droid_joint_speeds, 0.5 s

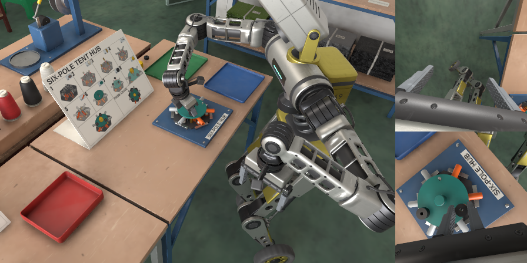R joints 86 30 -98 97 -78 98 -137, 367 -136 83, -37 -17 -91, -42 91 0, 25. L joints 139 95 -112 129 -76 113 -106, 271 377 240, 0 0 -100, 60 -80 0, 110. Torso joints 390. Base. Camera 558 859 997, -15 -68 -71, -98 18 4

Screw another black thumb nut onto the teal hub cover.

[-0.02, 0.00, -0.01, -0.01, -0.01, -0.01, -0.01, 0.67, 0.00, 0.00, 0.00, 0.00, 0.00, 0.00, 0.00, 0.00, 0.000, 0.000, 0.000, 0.000]
